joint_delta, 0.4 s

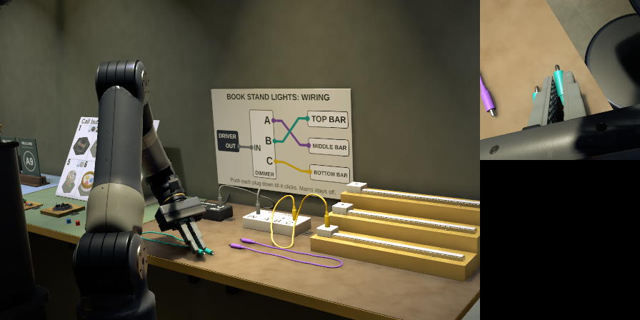R joints -35 38 92 -28 87 -30, 385 102 29, -16 -68 -71, -97 24 -1, 10. Torso joints 388. Base. Camera -545 -829 497, 75 63 -20, 63 -77 -7

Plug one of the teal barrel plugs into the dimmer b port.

R557426467572535490490 B500500500
